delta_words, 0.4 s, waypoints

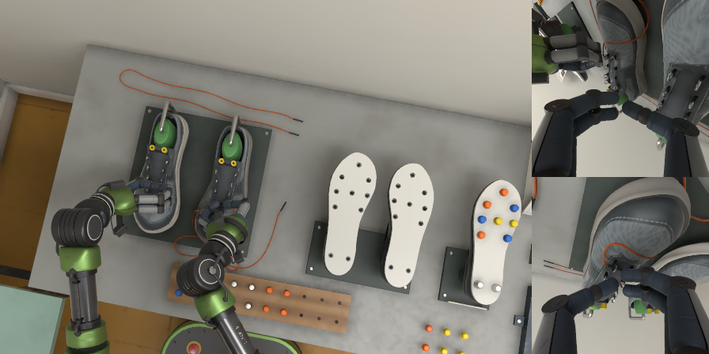R -120 1355 118, -17 81 56, -91 9 -41, 3, tips 0 -11 130, 12 9 130, -12 10 131. L -235 1304 147, 81 53 24, -57 64 51, 3, tips 0 11 130, 12 -10 131, -12 -9 131. Base. Camera 1452, -1 99 13, 100 1 0

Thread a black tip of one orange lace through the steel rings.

R left 7 down 15 away 4 tipaway 3 ccw 23 tipright 1 close 1t500500500i500500500m500500500 L right 0 open 1t500500500i500500500m500500500 B500500500
